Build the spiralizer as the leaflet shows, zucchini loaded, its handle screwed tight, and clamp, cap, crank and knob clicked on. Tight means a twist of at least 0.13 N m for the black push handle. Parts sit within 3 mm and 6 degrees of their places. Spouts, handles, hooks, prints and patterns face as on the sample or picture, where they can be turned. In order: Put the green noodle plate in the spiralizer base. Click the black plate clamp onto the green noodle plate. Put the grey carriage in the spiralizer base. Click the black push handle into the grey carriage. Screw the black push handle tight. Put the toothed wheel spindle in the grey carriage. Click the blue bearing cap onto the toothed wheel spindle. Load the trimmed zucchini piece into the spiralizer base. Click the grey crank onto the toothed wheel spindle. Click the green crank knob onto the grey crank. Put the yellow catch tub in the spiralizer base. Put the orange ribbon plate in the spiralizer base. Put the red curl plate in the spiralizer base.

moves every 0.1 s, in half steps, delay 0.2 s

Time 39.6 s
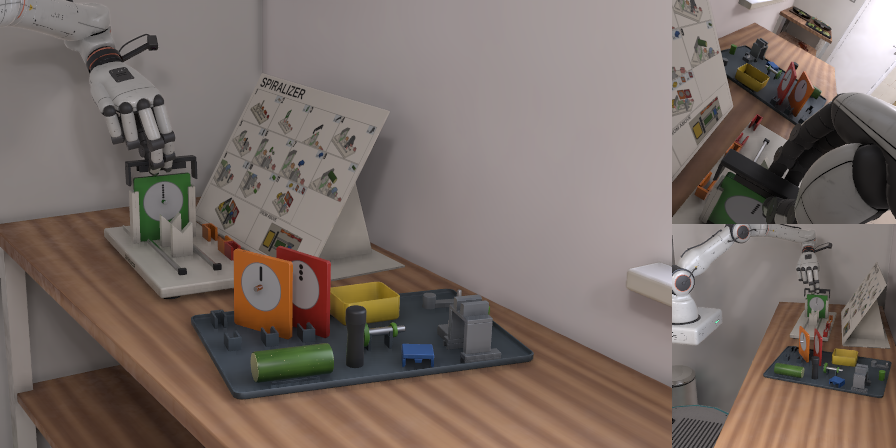C517 R422617728523597495548484414015t521548676i533585677m509583678r486561579l469559572e358547660

R499514496
R499516496
R499510496
hold
hold
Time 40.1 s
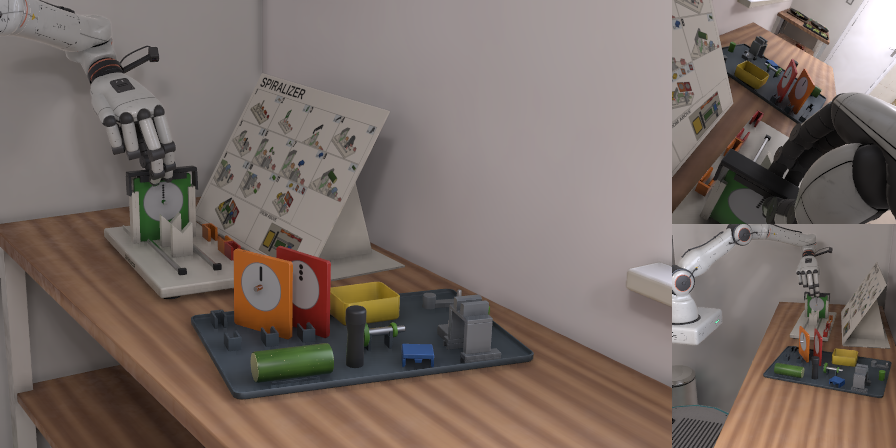C517 R422621728524597494548483414015t521548676i533585677m509583678r486561579l469559572e358548660

Rt500515496i500493498m500492497
Rt500499500i500499500m500499500
Ri500501500m500501500
Rt500499500i499502500m500502500
Rt500499500i500502500m500502500
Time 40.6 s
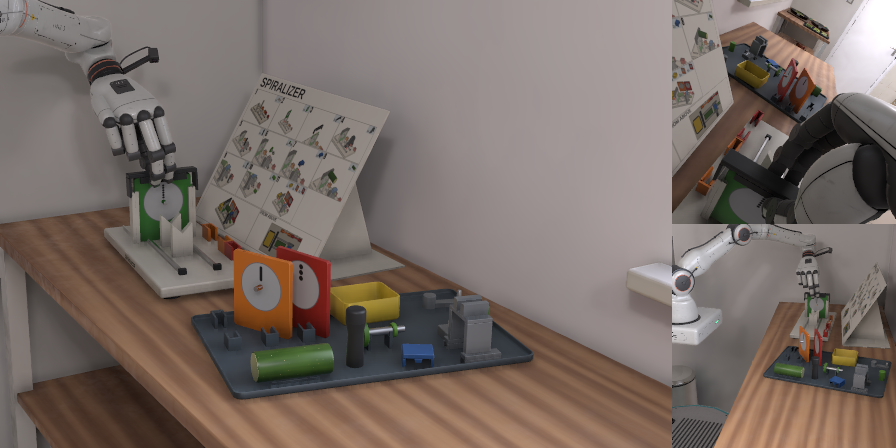C517 R422621728524597494548483414018t522545676i533586678m509584678r486561579l469559572e358548660

Rt500498500i500503500m500502500
Rt500495500i500505500m500506500r500498505l501498504
Rt500496500i500504500l500498504
Rt500498500i501502500r500498510l501497508
Rr500498507l500499505
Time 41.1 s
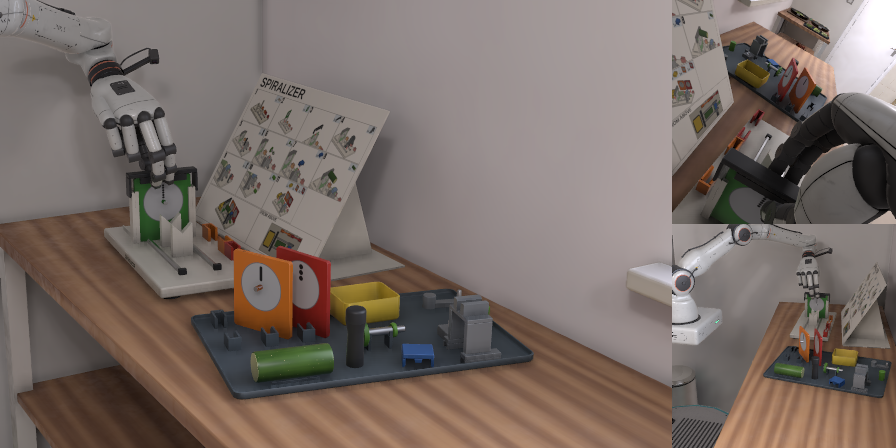C517 R422622728524597494548483414029t522541676i533592678m509591678r486559583l469558575e358548660

R500496498504502501500r500500505l500500504
R504496499511506504500r500500503l500500502
R510496496515508508500r500500503l501500502
R511498496518508509500l501500502
R508496497513506506500r500499502l501500502
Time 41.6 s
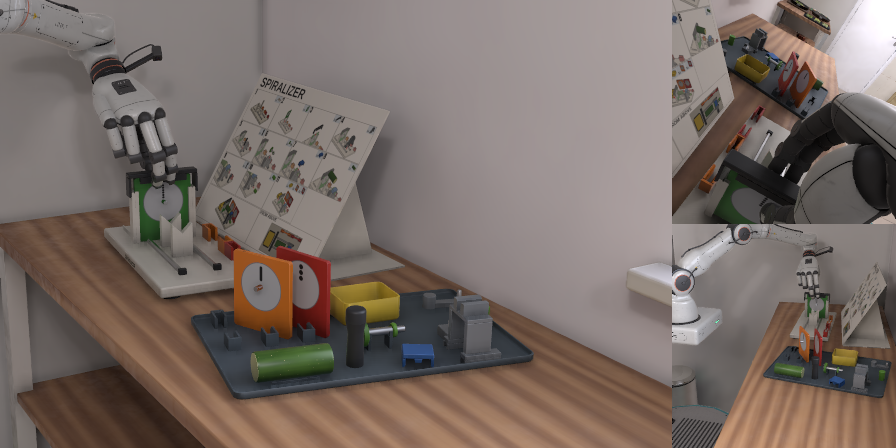C517 R423622728521598499545490411030t521541676i534592678m509592678r486558592l469556582e360546659

R502494498507502503500
Rl500499501
hold
Rt500505500i500497500m500494499
hold
Rt500504500i500496500m500495500
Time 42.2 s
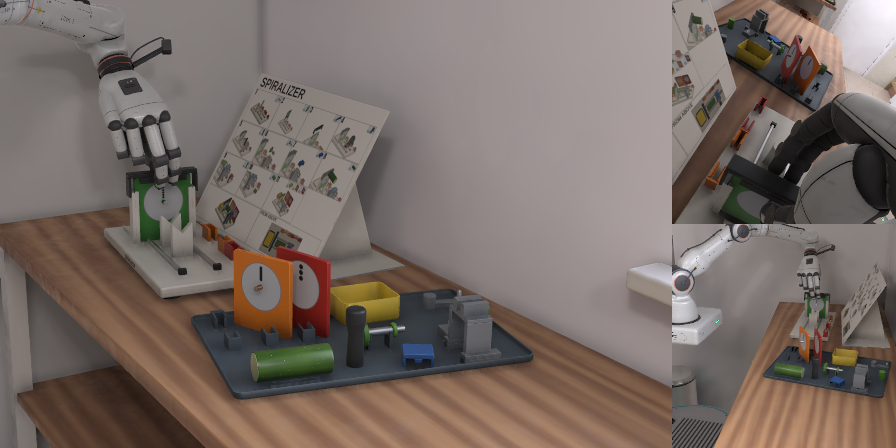C517 R424622728518598505543497410030t521541676i534592678m509591678r486557594l469555584e361543657

Rt500504500i500496500m500496500
Rt500501500m500499500
Rt500499500i500496500m500501500
Ri500496501
Rt500508498i499499499m500496498r500500499
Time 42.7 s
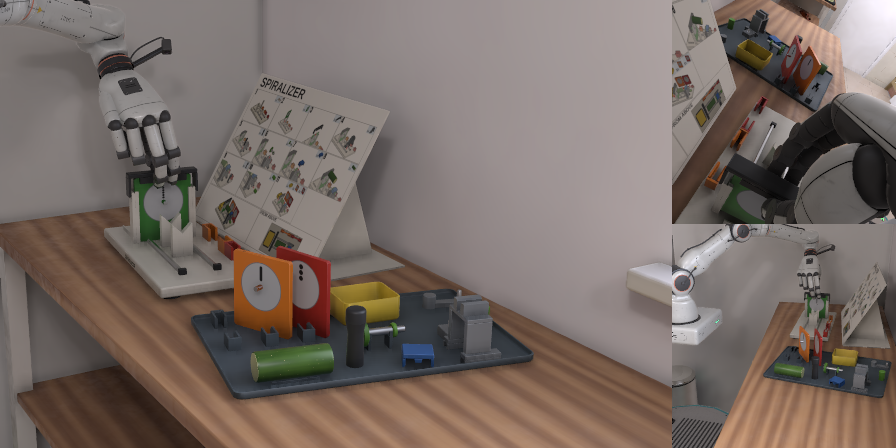C517 R424621728518598505543497410019t522545677i534586678m509586678r486557594l469555584e361543657

Rt502524493i498493497m499489496r500501496l501501497
Rt504536487i497486494m499483493r500500496l501501496
Rt504538485i497482494m499482492r500500496
Ri497482493m499481491r500500496l501501496
R499498496r500500496
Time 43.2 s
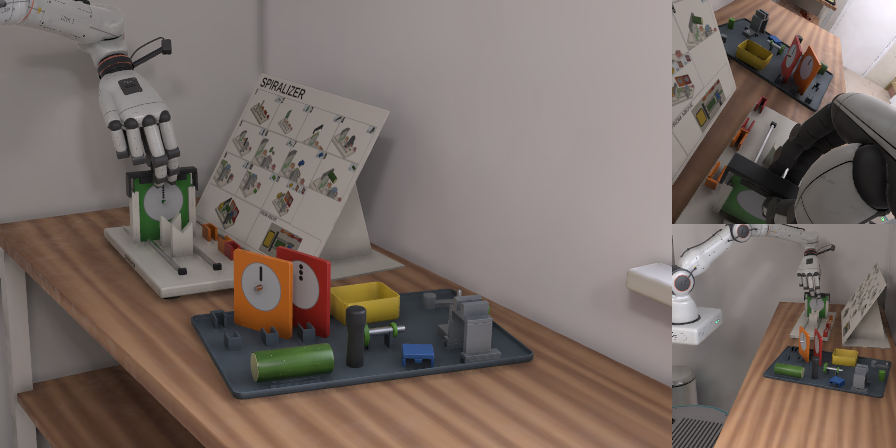C517 R424622729518598505543497410015t522548676i533585678m509584678r486557590l470556581e361543657

Rr500501496l501501497
Rr499501496l500501497
hold
R499500496r499501496l500501497
R499502496
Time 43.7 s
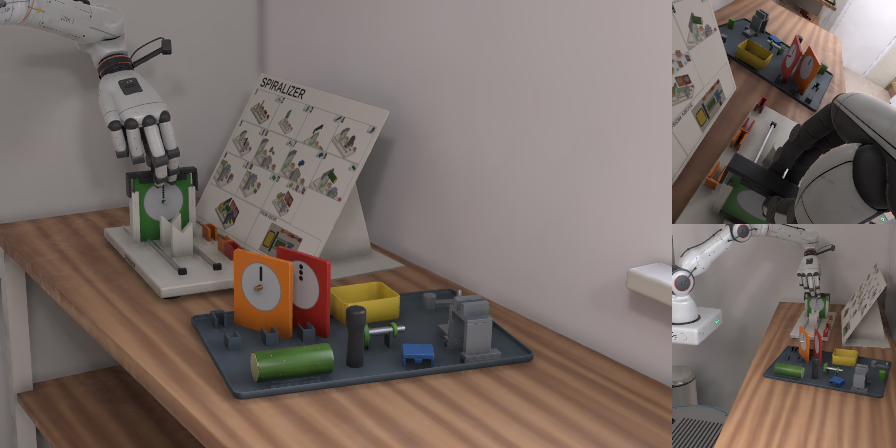C517 R424622728518598505543497410015t522548676i533584677m509584677r486558584l470558576e361543657

Rr500502497l500501497
hold
hold
R499506496r499502499
R499512496
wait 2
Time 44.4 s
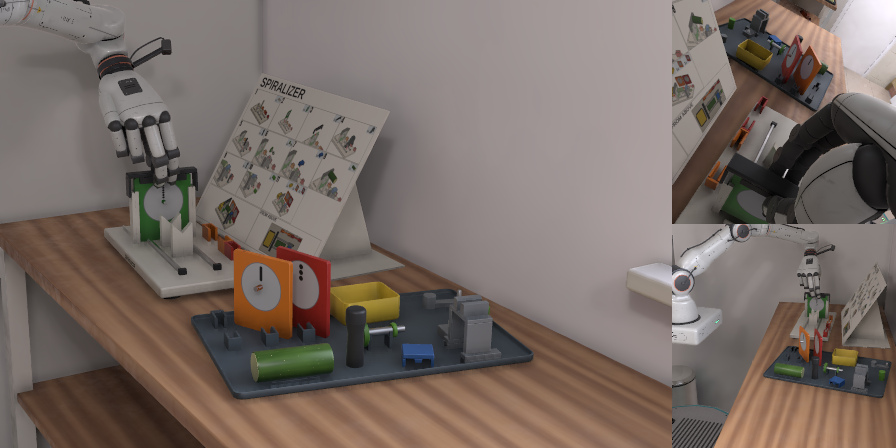C517 R424622728518598505543497410015t522548676i533584677m509584677r486561579l469560572e361543657

R500518498
R500522498
R499522496
hold
hold
R499528496
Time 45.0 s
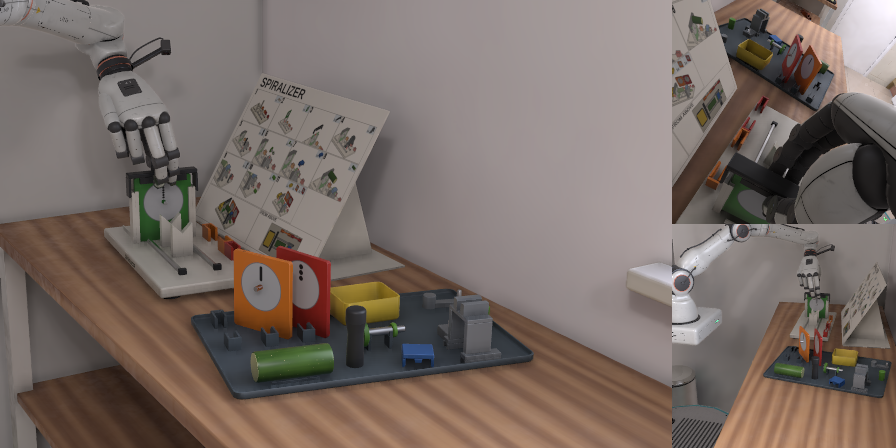C517 R424622729518598506543497410014t522548676i533584677m509584677r485561579l469560572e361543657

R497532496
R497532496
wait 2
R499536494
R499540494
R499540494
hold
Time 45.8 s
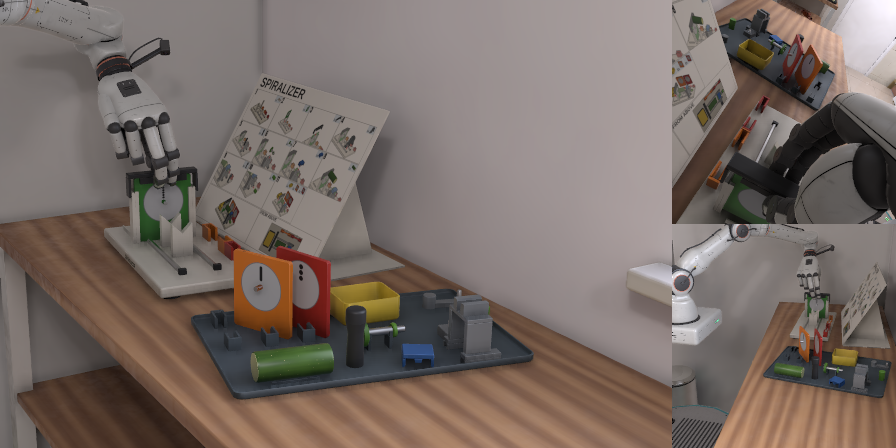C517 R424622729519598507543498410014t522549676i533584677m509584677r485561579l469560572e360543657

hold
R499524494
R499510496
R499496496
R499486496
R499484496
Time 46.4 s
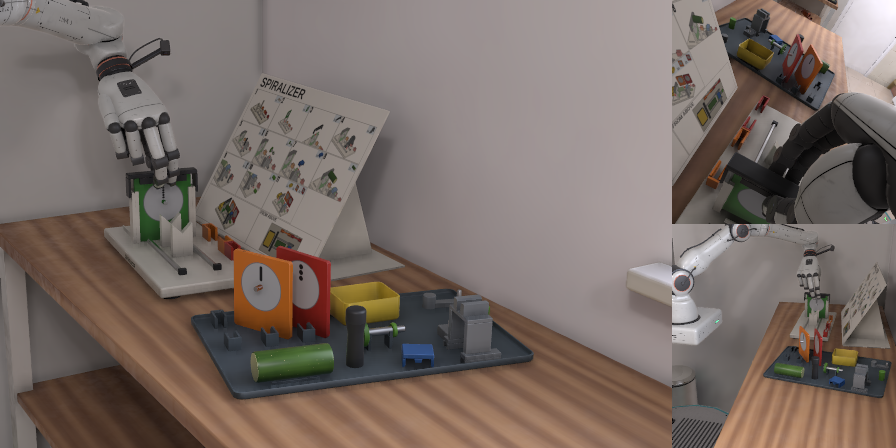C517 R424622729518598506543497410015t522548676i533584677m509584677r485561579l469560572e361543657

hold
hold
hold
hold
R500486498
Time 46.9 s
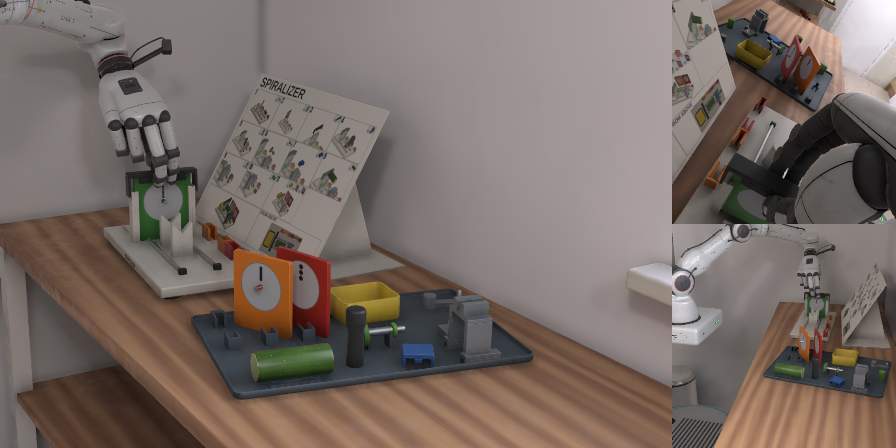C517 R424621728517598505543497410015t522548676i533585677m509584678r485561579l469560572e361543656

hold
hold
R497490496
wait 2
R497496496
R497500496t503529489i498487495m499486493
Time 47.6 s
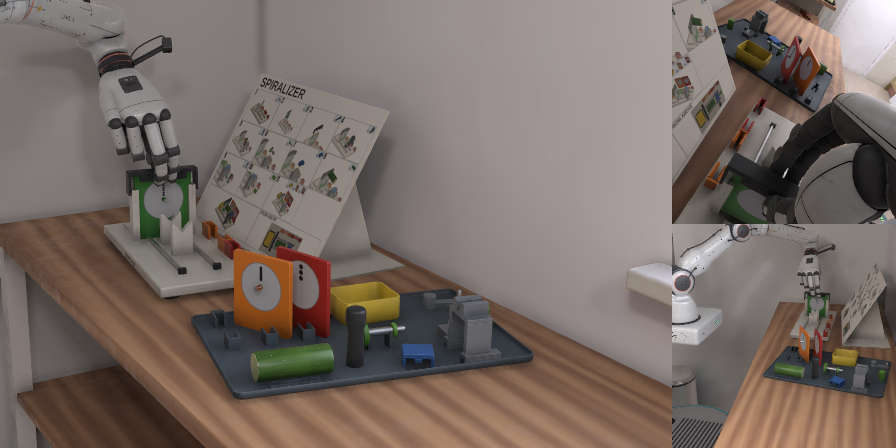C517 R424621728518598505543497410015t522548676i533585677m509584678r485561579l469560572e361543656

R499500496t501510497i499496499m499495498
Rt500499500i500501500m500501500
Ri500502500m500501500
Rt500500499i500502500m500502500
Rt501499499i500503500m500503500
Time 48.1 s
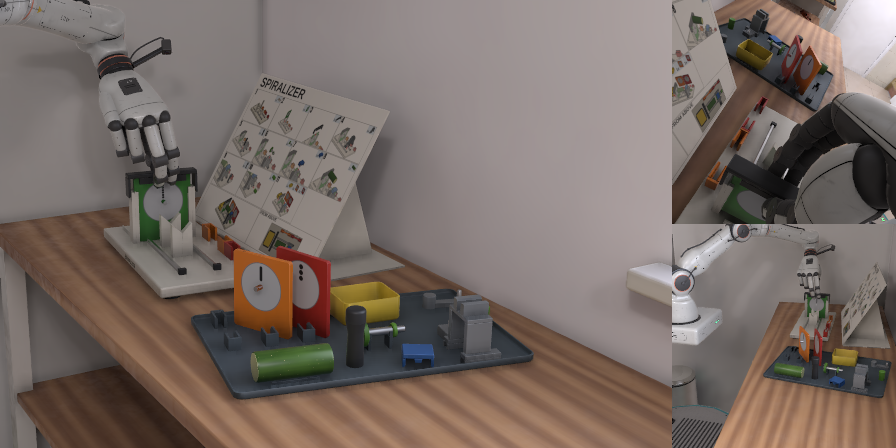C517 R424621729518598505543497410019t521545677i533586677m509585678r485561579l469560572e361543656

Rt500496500i500505500m500506500r500499502l500499502
Rt500496500
Rr500497508l501497507
Rt500499500r500498506l501498504
R498496498l501498507
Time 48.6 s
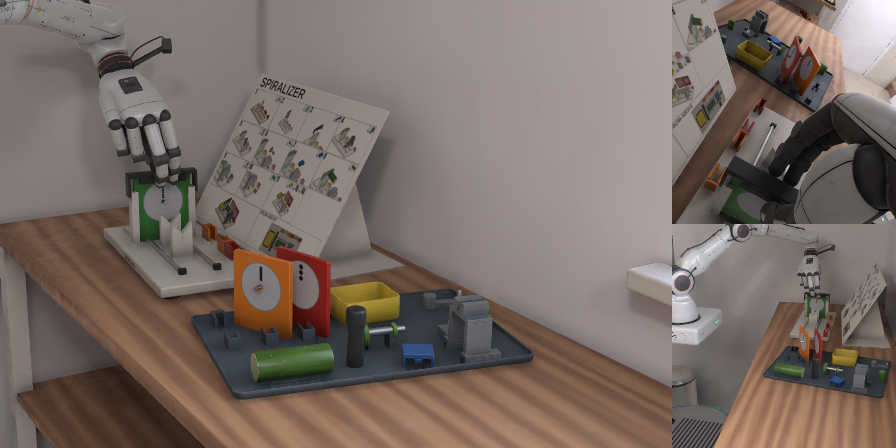C517 R424621728518598505543497410030t521541676i533591677m509591678r486559583l469558575e361543656

R498484498r501498505l501499506
R499472496t500501500
R499466496r500500503
R499468496r499500502l501500501
R500482498r499501502
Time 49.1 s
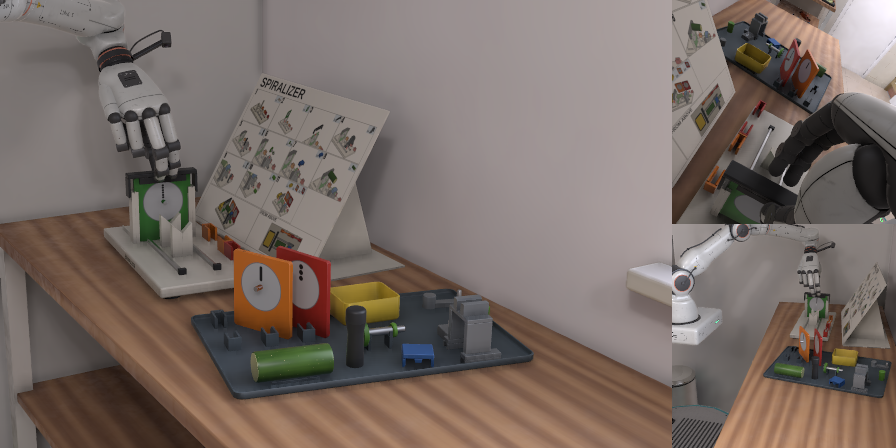C517 R424617728518598505543497410029t521541676i533592678m509592678r486556591l470555584e361543656

R500494498r500501502
hold
hold
R510482486t500496500i501504500m500504500
R526468473502500498500t500491500i501509500m500509500
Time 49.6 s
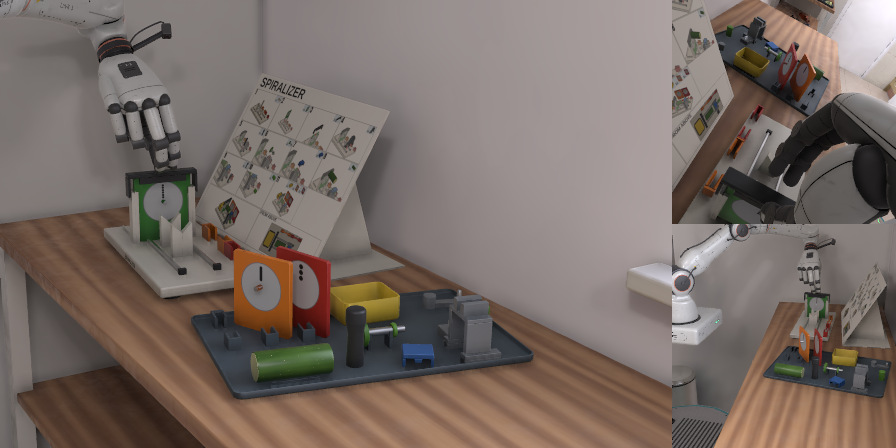C517 R424614728518598505543497410029t521541676i533592678m509592678r486557593l470555584e360542656

R545464456503502495500t500486500i500514500m500514500
R559472441501502496500t500484500i500516500m500516500
R569480431501502496500t500485500i500515500m500515500
R571486431503504493500t500490500
R571488431503504493500
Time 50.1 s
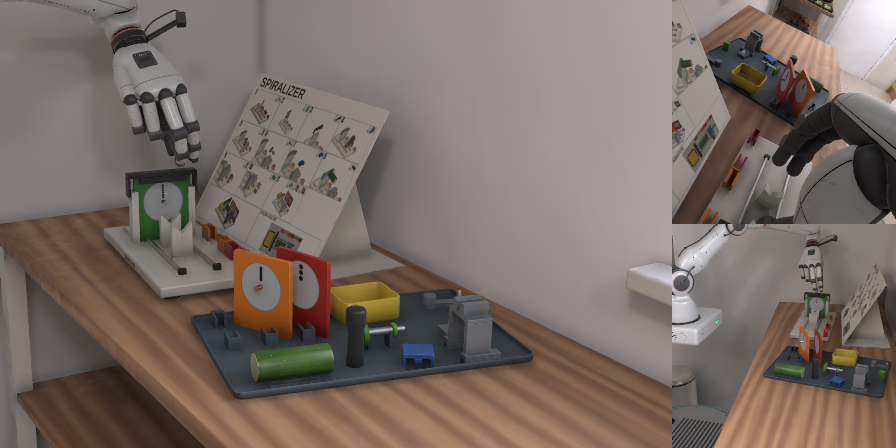C517 R436608718521598506542497409064t521524676i534609678m509609678r486557593l470555584e363535649

R571490431501502494500
R571494431501502494500
R573496431501504494500
R571496431501504494500
R573496431503504493500
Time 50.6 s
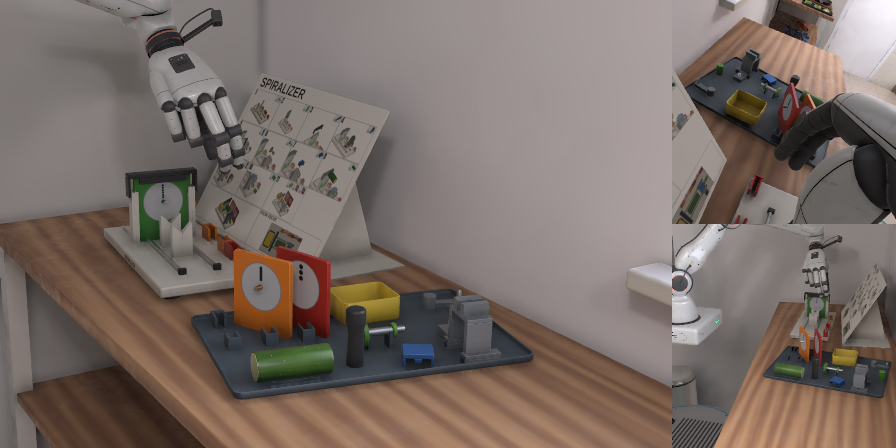C517 R458606697526596508539497408077t521517676i534616678m509616678r486557593l470555584e369526636

R571498431503504493500
R569500431501502494500
R568500434501502494500
R567500438503504493500
R554500448501502494500
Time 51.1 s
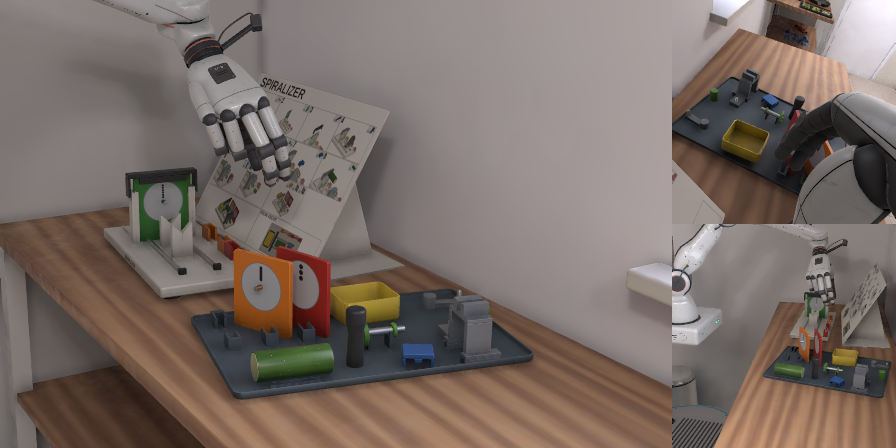C517 R476606680530595509537497407077t521517676i534616678m509616678r486557593l470555584e373523629

R540500459501502494500
R519498479
R505498493
hold
hold
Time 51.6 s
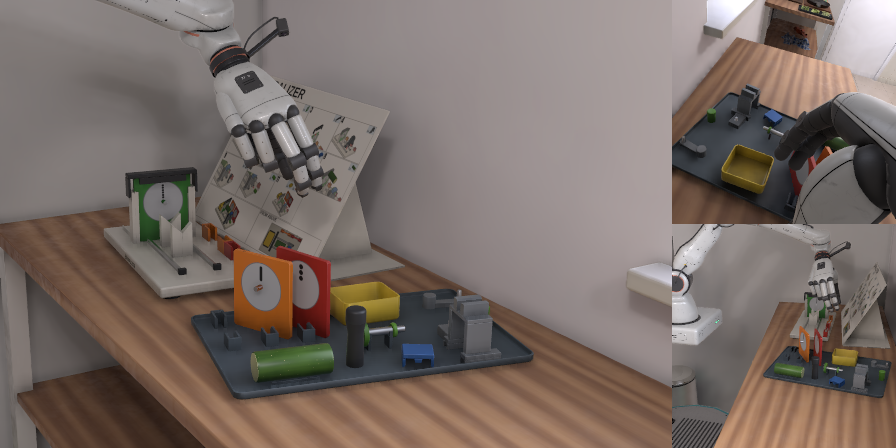C517 R487606670534593510536497407077t521517676i534616678m509616678r486557593l470555584e377522624

hold
hold
R499502496
R499514496e502518502
R500530498e500536500
R498542498e500544502
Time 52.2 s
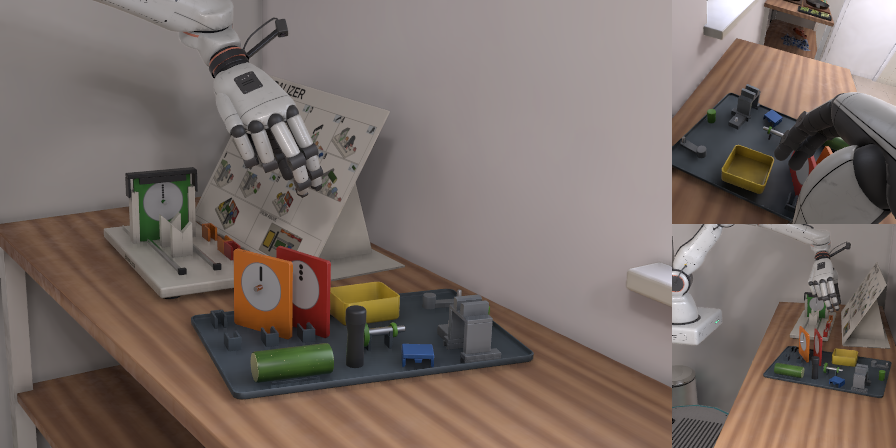C517 R487607670534593510535497407077t521517676i534616678m509616678r486557593l470555584e377524624

R498548498e502544502
R500546498e502544502
R500544498e502544502
R499540496e502542500
R499538496e500540500
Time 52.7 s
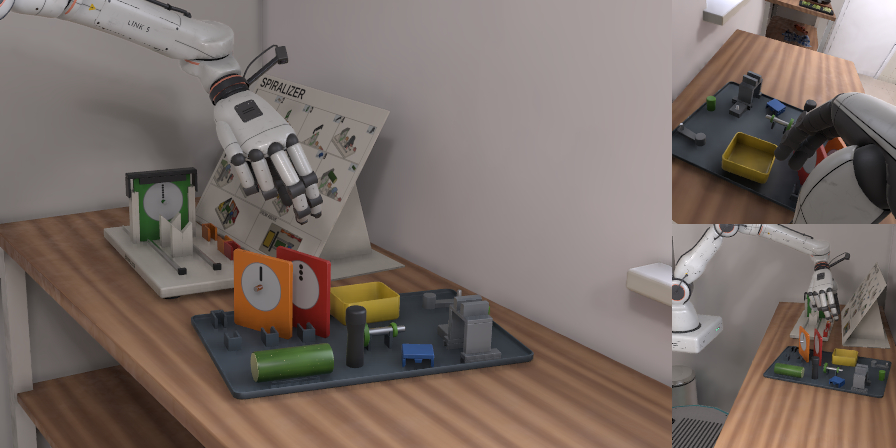C517 R487619670534593510535497407077t521517676i534616678m509616678r486557593l470555584e377534625

R500532498e500540500
R498520498e498536498
hold
hold
R500498498
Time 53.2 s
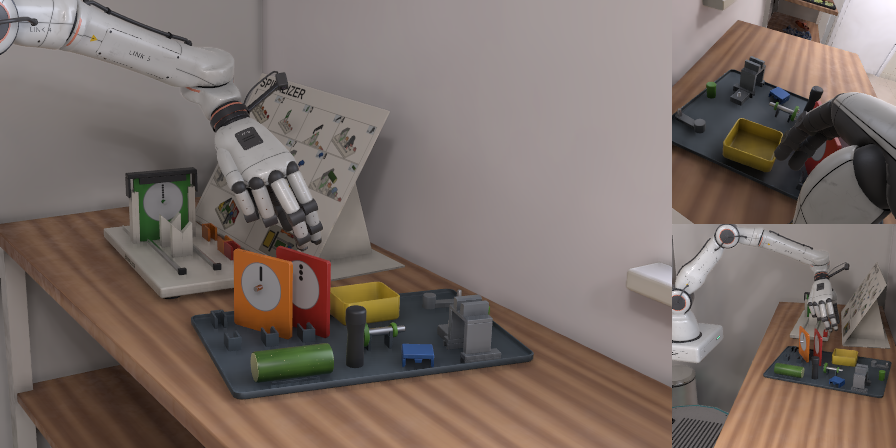C517 R487629670534593510535497407077t521517676i534616678m509616678r486557593l470555584e377545624

hold
hold
R519496479
R542492458502502498500
R561490441503502495500
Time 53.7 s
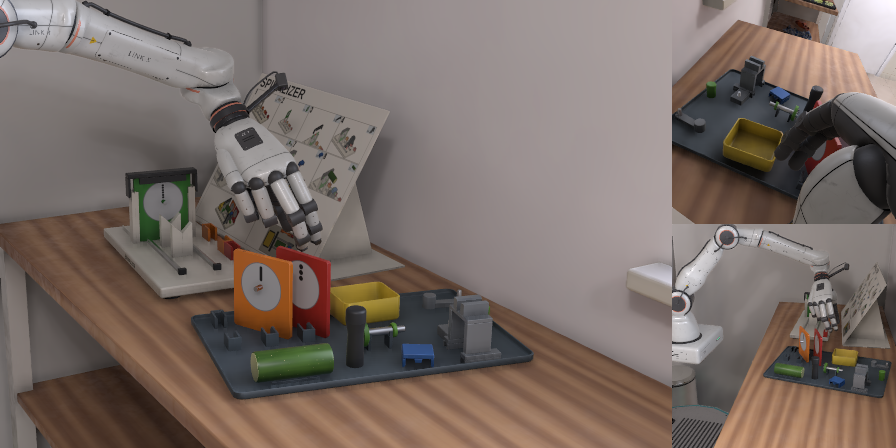C517 R488628670534593510535497407077t521517676i534616678m509616678r486557593l470555584e377545624

R568490434503502495500
R573490431503502493500
R573490431503502493500
R571492431501504494500
R573492431501504494500
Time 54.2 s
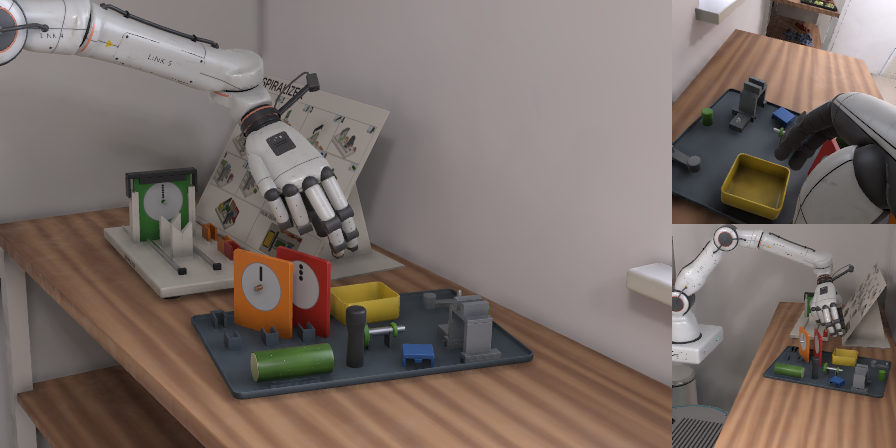C517 R506626653538592511534497406077t521517676i534616678m509616678r486557593l470555584e384546618

R572494433503502493500
R573494431503502491500
R573496429503504491500
R573500431503504493500
R573502431503502493500
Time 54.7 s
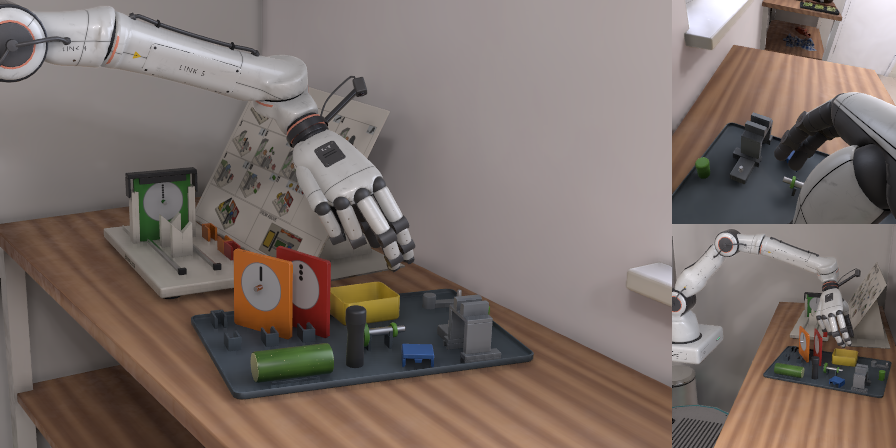C517 R526624634543590512531498405077t521517676i534616678m509616678r486557593l470555584e394551612

R572506433501502492500
R565510438501504492500
R558516446501504494500
R542522460
R522526476501500496500
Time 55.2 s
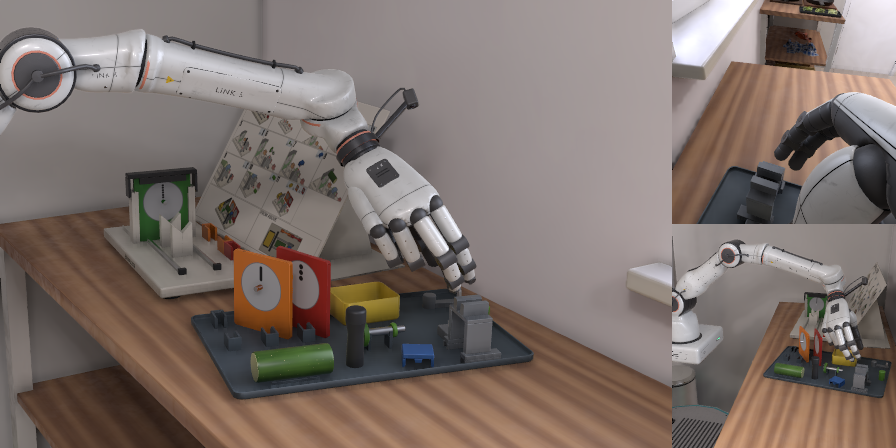C517 R545626616547588512528498404077t521517676i534616678m509616678r486557593l470555584e405562607

R509516490
hold
hold
hold
hold
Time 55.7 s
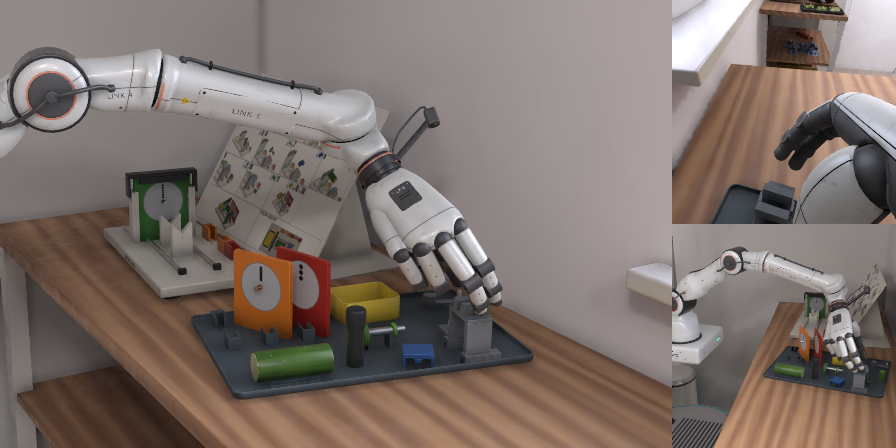C517 R550631611549587513528498404077t521517676i534616678m509616678r486557593l470555584e407564606

hold
R496498501
R496498503
hold
hold
hold
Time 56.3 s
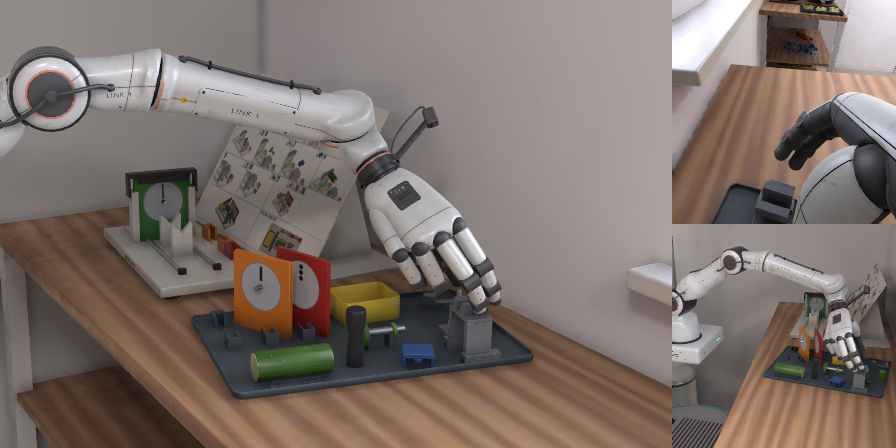C517 R550631611549586512528498404077t521517676i534616678m509616678r486557593l470555584e407564606

R498518500
R500540500
R500550500
R498540500t500504500i500497500m500497500
R498522500t500507500i500495500m500495500
R498510498m500495500
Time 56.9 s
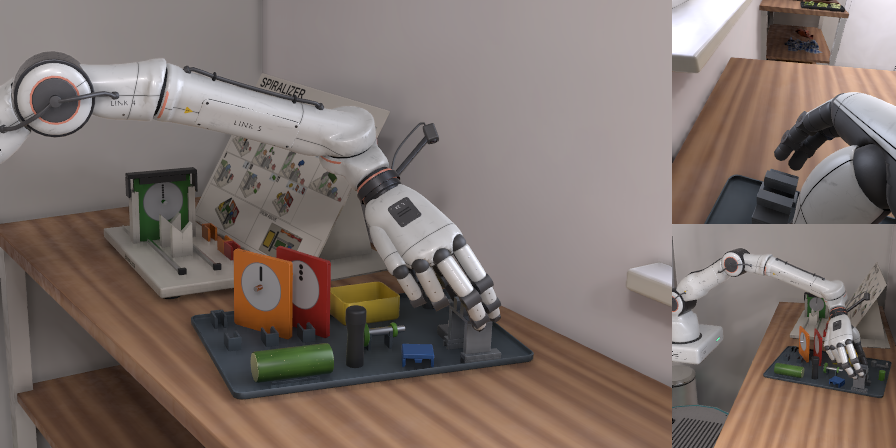C517 R550639612549587512528498404077t521517676i534616678m509616678r486557593l470555584e408566607

Rt500504500i500495500m500495500
Rt500503500i500496500m500495500
R498498500t500503500i500496500m500495500
Rt500499500i500496500m499500500
Rt499500500i500501501m500499500
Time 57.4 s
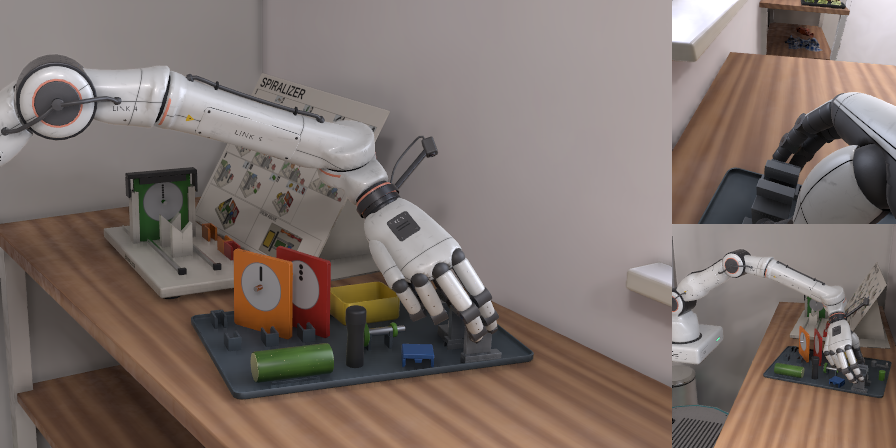C517 R550642612549586512528498404063t521524677i534608678m509608678r486557593l470555584e409567607

Rt500510499i499498500m500495499r500500498l500500499
Rt501520497i499493499m500491498r500500496l500500496
Rt502526496i499488498m499488497r500500496l501500496
Rr500500496l501501496
Rt502525495i499487498m500485496r500500496l501501496
Rr500501496
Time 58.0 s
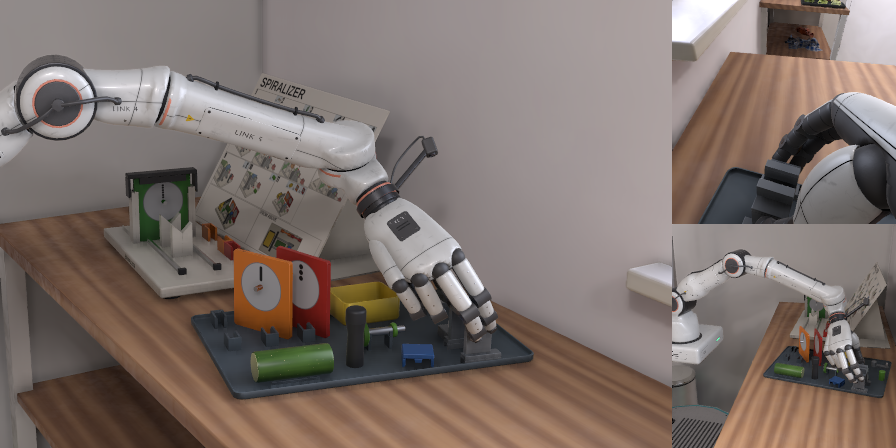C517 R550642612549586512528498404059t521527677i533607678m509607678r486557589l470556581e409567607

Rr500501496l500501497
R498494498r499501496l500501497
R498474498
R498452500r499501497l500501497
R496436503
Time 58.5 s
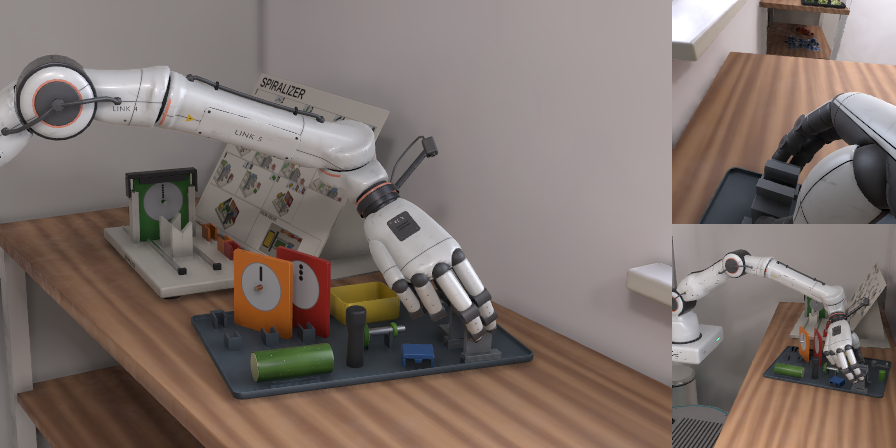C517 R550642612549586512528498404059t522527677i534607678m509607678r486558584l470557576e409567607

R489436506500496500500r500502498l500501498
R463446522500484500500
R436460539500470500500
R421470548500464498500r500502499
R419480548502464500500
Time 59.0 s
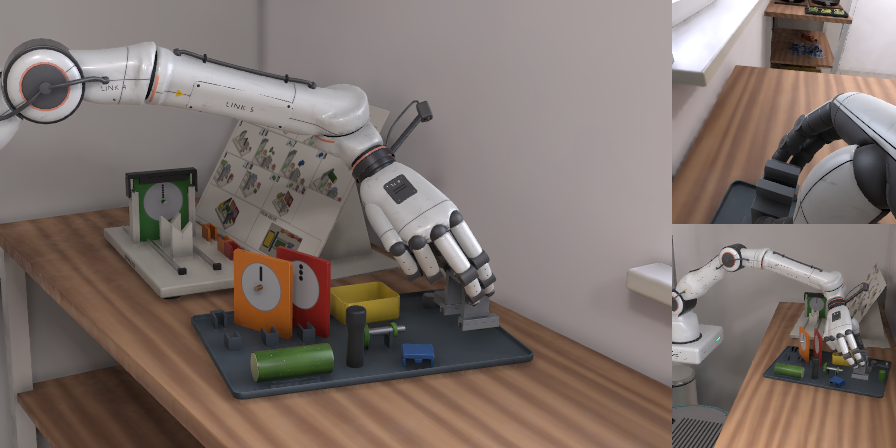C517 R545627616547586516536498407059t522527677i534606678m509606678r486560580l469559572e399554605

R419488550502464502500
R421488550500464502500
R420490552500462502500
R420492552500462502500
R421494550500462502500
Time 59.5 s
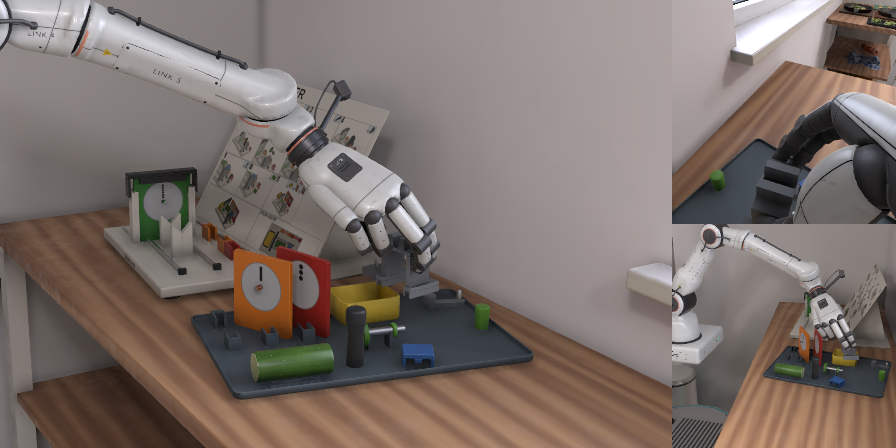C517 R525623630541586530563497423059t522527677i534606678m509606678r486561579l469559572e382540602

R422494552500462502500
R422496552502462502500
R422498552502462502500
R423498550500464502500
R427498549500464502500
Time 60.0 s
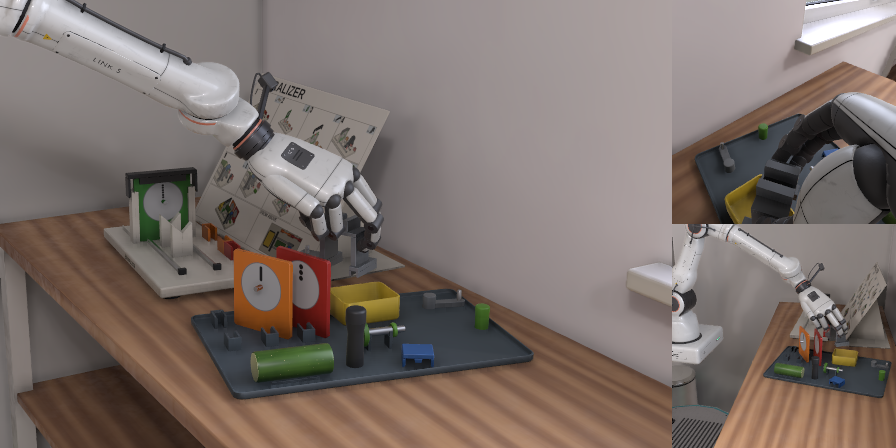C517 R501622647526587543588497453059t522526677i534606678m509606678r486561579l469559572e363530596

R435500546500468502500
R442502540500472502500
R444502540502472502500
R446502538502472502500
R448500537500474502500
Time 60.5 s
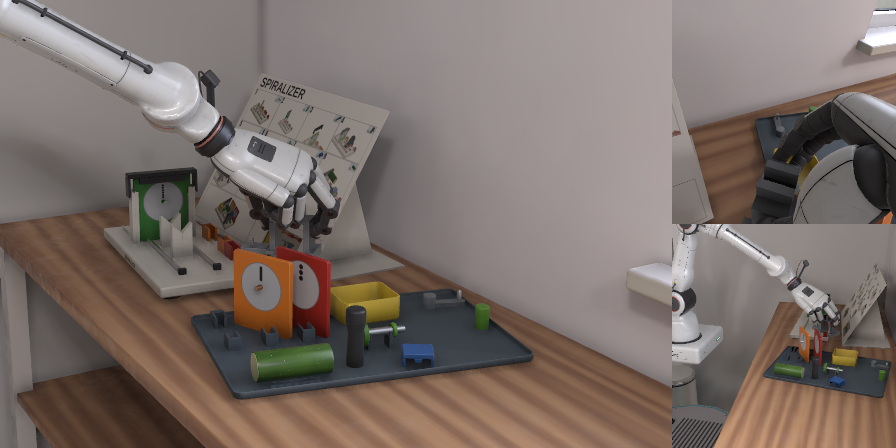C517 R484622659513587547598497478059t522526677i534606678m509606678r486561579l469559572e356528594

R446502542500474502500
R441504545502470502500
R435504548502468502500
R430506553502466502500
R426510555502462502500
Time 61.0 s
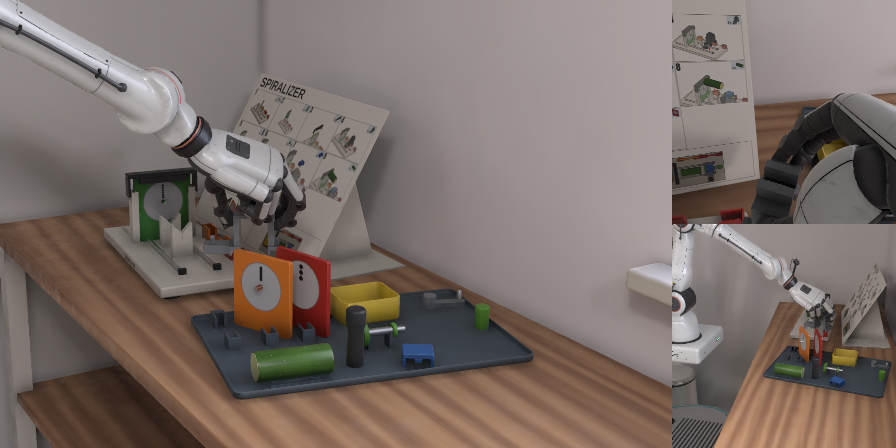C517 R466624672499587549600497507059t522526677i534606678m509606678r486561579l469559572e350527593

R426514553502462502500
R431518550502466502500
R448522539502476502500
R466526526502484502500
R484516511502490502500
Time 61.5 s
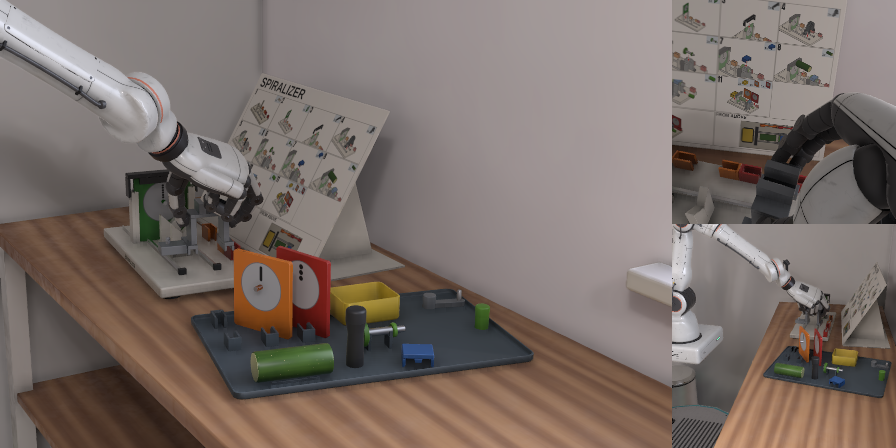C517 R447629686484587546593497538059t522526677i534606678m509606678r486561579l469559572e350527594

hold
R500496500500500502500
hold
hold
R500504498
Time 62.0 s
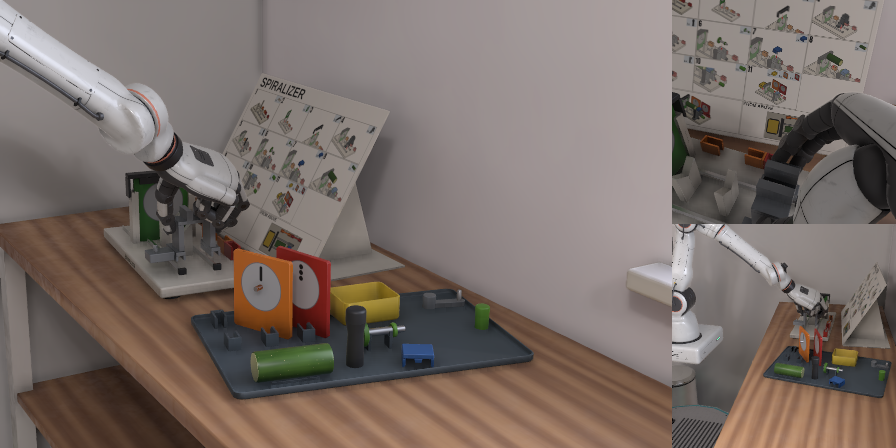C517 R443632688481587545590498543059t522526677i534606678m509606678r486561579l469559572e352527595

R498512498
R498514498
R500512498
R500516498
R500520498
